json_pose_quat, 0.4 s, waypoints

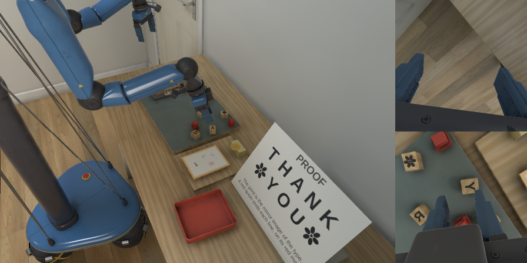R 464 -447 89, 27 -21 -94, -65 -76 -1, 37. L 612 143 159, 9 -4 -100, -93 -35 -7, 94. Camera -132 -1030 817, 49 52 -70, 73 -68 0
{"right": {"position": [0.464, -0.447, 0.089], "rotation": [0.054, 0.925, -0.340, 0.164], "gripper": 0.037}, "left": {"position": [0.612, 0.143, 0.159], "rotation": [0.008, -0.822, 0.568, -0.048], "gripper": 0.094}}

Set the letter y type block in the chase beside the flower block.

{"right": {"position": [0.465, -0.466, 0.083], "rotation": [0.059, 0.923, -0.342, 0.165]}, "left": {"position": [0.612, 0.143, 0.160]}}
